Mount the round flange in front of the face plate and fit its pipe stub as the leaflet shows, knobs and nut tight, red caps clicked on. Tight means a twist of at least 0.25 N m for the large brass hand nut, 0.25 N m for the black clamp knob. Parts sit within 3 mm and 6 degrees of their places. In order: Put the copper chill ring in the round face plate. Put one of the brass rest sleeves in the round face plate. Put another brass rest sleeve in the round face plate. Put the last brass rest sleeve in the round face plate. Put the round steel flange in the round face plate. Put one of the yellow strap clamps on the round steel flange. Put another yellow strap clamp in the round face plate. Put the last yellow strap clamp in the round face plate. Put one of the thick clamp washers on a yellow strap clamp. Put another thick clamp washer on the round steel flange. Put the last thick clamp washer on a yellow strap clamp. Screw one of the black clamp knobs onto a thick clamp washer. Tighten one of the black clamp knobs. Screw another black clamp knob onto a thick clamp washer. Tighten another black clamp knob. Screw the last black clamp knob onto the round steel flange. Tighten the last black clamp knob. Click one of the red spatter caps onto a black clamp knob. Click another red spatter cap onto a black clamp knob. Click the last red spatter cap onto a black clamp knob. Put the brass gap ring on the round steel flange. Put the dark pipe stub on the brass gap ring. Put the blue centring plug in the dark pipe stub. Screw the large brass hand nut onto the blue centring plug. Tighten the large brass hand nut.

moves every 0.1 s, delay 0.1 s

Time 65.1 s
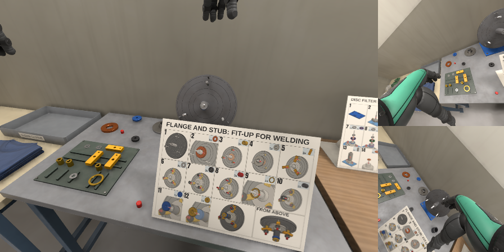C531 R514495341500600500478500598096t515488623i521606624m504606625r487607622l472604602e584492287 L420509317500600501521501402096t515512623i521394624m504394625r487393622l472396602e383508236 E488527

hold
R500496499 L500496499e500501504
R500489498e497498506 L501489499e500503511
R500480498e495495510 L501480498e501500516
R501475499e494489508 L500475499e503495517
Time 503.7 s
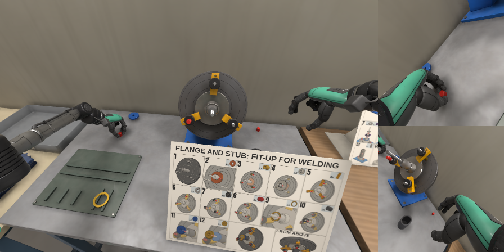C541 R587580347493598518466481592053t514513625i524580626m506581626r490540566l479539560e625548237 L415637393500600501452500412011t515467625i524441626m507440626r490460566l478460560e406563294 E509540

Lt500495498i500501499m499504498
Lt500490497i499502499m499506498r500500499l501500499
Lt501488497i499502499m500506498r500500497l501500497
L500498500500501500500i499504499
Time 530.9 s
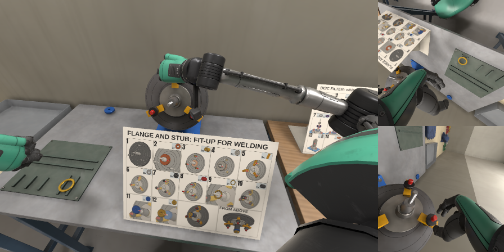C541 R494558379506549587401490512030t515524624i524569625m506569625r490540565l479539559e596546312 L392579318453546575426433496030t515476624i523431625m507431625r490460566l479461560e379542203 E471540

R546484501489499514500
R547489503489499515500
R547495503490500515500
R546500501490502515500e524469457
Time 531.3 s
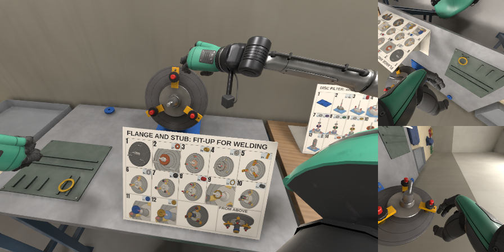C541 R512554379493561579405471514029t515524624i524569625m506569625r490540566l479539559e611530294 L392579318453546575426433496030t515476624i523431625m507431625r490460566l479461560e378542203 E471540

R544506499491503514500e517475461
R541507498492504514500e512478465
R536509498492504512500
R528506498494503509500
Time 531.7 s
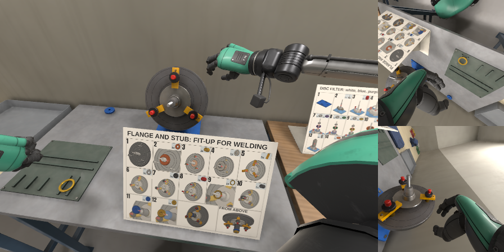C541 R529557378484568572414455523029t515524624i524569625m506569625r490540566l479539559e616521280 L392579318453546575426433496030t515476624i523431625m507431625r490460566l479461560e378542203 E471540

R520504499496502506500
R511502499498501503500
hold
hold
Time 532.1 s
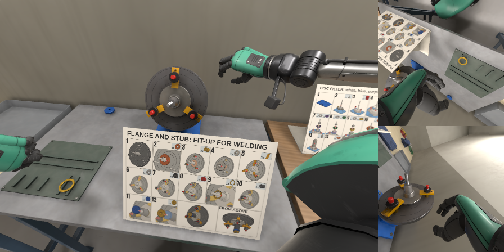C541 R535558378481569570417451527029t515524624i524569625m506569625r490540566l479539559e616517276 L392579318453546575426433496030t515476624i523431625m507431625r490460566l479461560e378542203 E471540

hold
B501501497
B503503486
B507506470
B511508455
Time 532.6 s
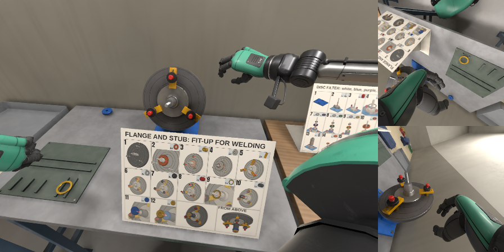C541 R534558378481569570417451527029t515524624i524569625m506569625r490540566l479539559e616517276 L391579318453546575426433495030t515476624i523431625m507431625r490460566l479461560e378542203 E471540

B515511443
B517512434
B518513428
B518513427
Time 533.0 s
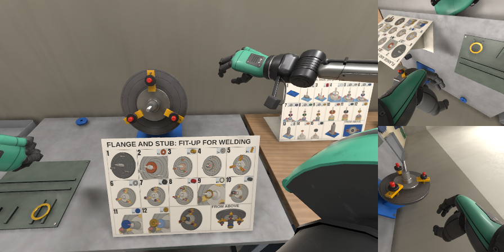C541 R535558378481569570417451527029t515524624i524569625m506569625r490540566l479539559e617517276 L392579318453547575426433496030t515476624i523431625m507431625r490460566l479461560e379542203 E471540

B517513431
B516512438
B513510449
B509507463
